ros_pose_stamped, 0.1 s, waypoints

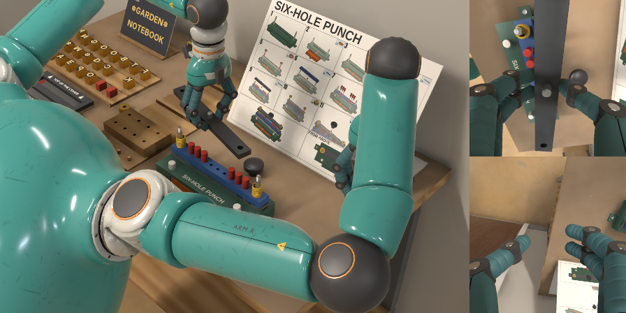R 382 -413 213, 0 0 -100, -25 97 0, 40, tips 0 -29 146, 12 28 146, -12 28 146. L 401 -28 149, 1 0 -100, 98 -21 0, 21, tips 0 19 144, 12 -20 146, -12 -20 146. Base. Camera -308 -796 909, 55 54 -64, 71 -71 1
right_pose: {position: {x: 0.3818, y: -0.4129, z: 0.2130}, orientation: {x: -0.127, y: 0.992, z: 0.000, w: 0.000}}
right_gripper: {position: 0.0401}
right_thumb: {thumb_x: 0.0000, thumb_y: -0.0290, thumb_z: 0.1456}
right_index: {index_x: 0.0115, index_y: 0.0282, index_z: 0.1465}
right_middle: {middle_x: -0.0115, middle_y: 0.0282, middle_z: 0.1465}
left_pose: {position: {x: 0.4005, y: -0.0285, z: 0.1492}, orientation: {x: 0.777, y: 0.629, z: 0.003, w: 0.000}}
left_gripper: {position: 0.0214}
left_thumb: {thumb_x: 0.0000, thumb_y: 0.0189, thumb_z: 0.1444}
left_index: {index_x: 0.0115, index_y: -0.0197, index_z: 0.1458}
left_middle: {middle_x: -0.0115, middle_y: -0.0196, middle_z: 0.1464}
base: {forward: 0.0000, left: 0.0000, turn_left: 0.000}

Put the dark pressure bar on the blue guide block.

right_pose: {position: {x: 0.3817, y: -0.4125, z: 0.2136}, orientation: {x: -0.122, y: 0.993, z: 0.000, w: 0.001}}
right_gripper: {position: 0.0403}
right_thumb: {thumb_x: 0.0000, thumb_y: -0.0293, thumb_z: 0.1457}
right_index: {index_x: 0.0115, index_y: 0.0284, index_z: 0.1468}
right_middle: {middle_x: -0.0115, middle_y: 0.0284, middle_z: 0.1467}
left_pose: {position: {x: 0.3731, y: -0.0742, z: 0.1339}, orientation: {x: 0.698, y: 0.716, z: 0.001, w: 0.000}}
left_gripper: {position: 0.0065}
left_thumb: {thumb_x: 0.0000, thumb_y: -0.0128, thumb_z: 0.1270}
left_index: {index_x: 0.0115, index_y: 0.0047, index_z: 0.1353}
left_middle: {middle_x: -0.0115, middle_y: 0.0069, middle_z: 0.1352}
base: {forward: -0.0006, left: 0.0000, turn_left: 0.000}
